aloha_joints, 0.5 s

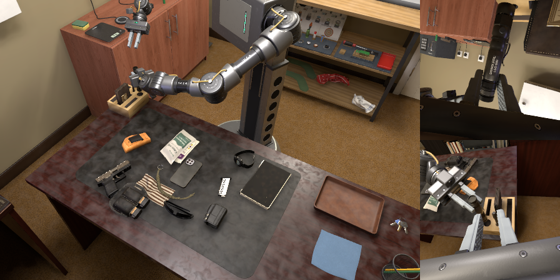R joints 89 78 -100 129 -26 -12 -90, 512 -304 1030, 63 53 -57, 64 -77 0, 24. L joints 65 2 -81 62 -30 24 50, 557 -203 944, -9 -95 -30, 100 -10 1, 24. Torso joints 753. Base. Camera 1009 1060 1890, -39 -55 -74, -82 57 1
[1.132, 0.033, -1.411, 1.081, -0.526, 0.415, 0.867, 0.22, 1.548, 1.367, -1.738, 2.252, -0.453, -0.217, -1.573, 0.22, 0.753, 0.000, 0.000, 0.000]

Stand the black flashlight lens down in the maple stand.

[1.109, 0.014, -1.421, 1.034, -0.509, 0.431, 0.845, 0.01, 1.547, 1.367, -1.738, 2.251, -0.452, -0.216, -1.574, 0.22, 0.753, 0.000, 0.000, 0.000]
